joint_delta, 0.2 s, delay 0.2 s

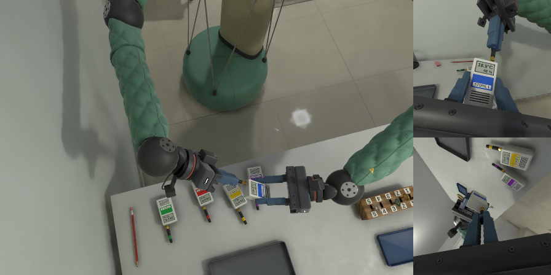R joints 62 -19 -56 58 89 -77 -115, 703 525 214, -42 69 -58, -24 -71 -67, 7. L joints -49 84 28 102 -4 38 -117, 672 597 170, 64 -74 -21, -77 -62 -18, 44. Torso joints 648. Camera 845 560 923, -25 -21 -95, -65 76 0

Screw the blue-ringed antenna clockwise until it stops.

R502499499497499498999493 L500500500500500500500490
